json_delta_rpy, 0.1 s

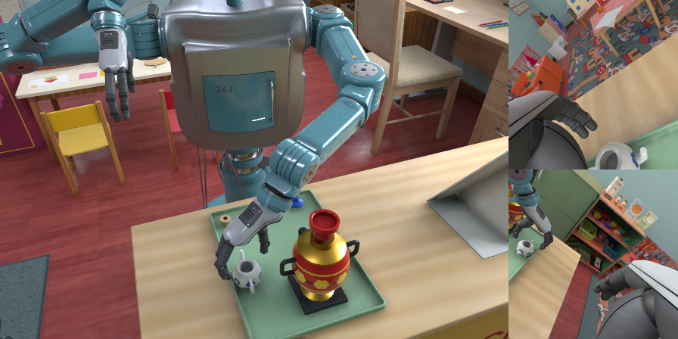R 406 -242 310, 0 0 -100, 100 0 0, 96, tips 15 -12 123, 21 106 124, 4 106 125. L 657 -27 78, 0 0 -100, -50 87 0, 74, tips 15 -2 125, 21 -91 126, 4 -92 125. Base. Camera 1152 -32 682, -79 5 -61, 9 100 -3

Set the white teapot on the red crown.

{"left": {"position": {"x": 0.0, "y": 0.0, "z": -4.1}, "grip": 0.76, "thumb": {"thumb_x": 0.1, "thumb_y": -1.9, "thumb_z": 0.0}, "index": {"index_x": -0.2, "index_y": 1.4, "index_z": 0.0}, "middle": {"middle_x": 0.0, "middle_y": 2.5, "middle_z": 0.0}}}
